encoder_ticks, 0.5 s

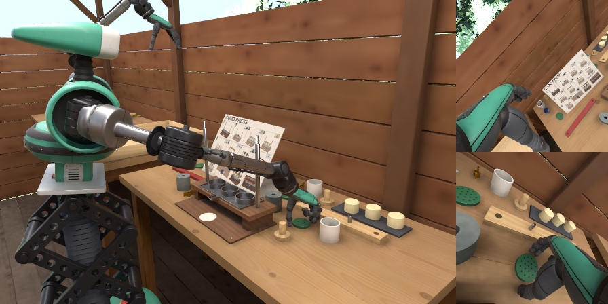R joints 84 48 -100 65 -112 35 -145, 659 -345 17, -1 0 -100, 100 -5 -1, 69, tips 15 5 125, 24 89 126, 6 88 125, -10 40 66, -22 40 60. L joints 18 127 36 96 123 -89 25, 380 309 586, 0 0 -100, -100 0 0, 96, tips 15 12 123, 21 -106 124, 4 -106 125, -13 -107 122, -28 -104 102. Torso joints 237. Base. Camera 89 -1187 553, 34 90 -28, 93 -36 -3
2999,2596,912,2789,777,2442,398,69,15,5,125,24,89,126,6,88,125,-10,40,66,-22,40,60,2250,3495,2452,3137,3447,1030,2337,96,15,12,123,21,-106,124,4,-106,125,-13,-107,122,-28,-104,102,237,0,0,2048

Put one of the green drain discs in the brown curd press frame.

2994,2593,911,2783,774,2435,401,61,15,9,125,24,85,126,6,83,125,-10,41,66,-21,40,60,2250,3496,2452,3137,3447,1031,2337,96,15,12,123,21,-106,124,4,-106,125,-13,-107,122,-28,-104,102,237,0,0,2048
